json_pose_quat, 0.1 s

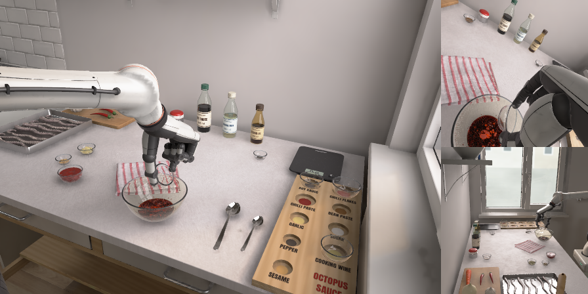R 506 -72 134, 0 9 -100, 100 -2 0, 34, tips 21 29 177, 21 105 178, 9 64 89, -15 61 79, -31 59 72. Base. Camera -87 -526 568, 81 40 -44, 46 -88 5
{"arm": {"position": [0.506, -0.072, 0.134], "rotation": [0.033, -0.715, -0.698, -0.034], "gripper": 0.034, "thumb": [0.021, 0.029, 0.177], "index": [0.021, 0.105, 0.178], "middle": [0.009, 0.064, 0.089], "ring": [-0.015, 0.061, 0.079], "little": [-0.031, 0.059, 0.072]}, "base": [0.000, 0.000, 0.000]}

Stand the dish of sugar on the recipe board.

{"arm": {"position": [0.531, -0.124, 0.148], "rotation": [-0.054, -0.731, -0.678, 0.053], "gripper": 0.019, "thumb": [0.022, 0.041, 0.175], "index": [0.022, 0.093, 0.176], "ring": [-0.015, 0.062, 0.079]}}
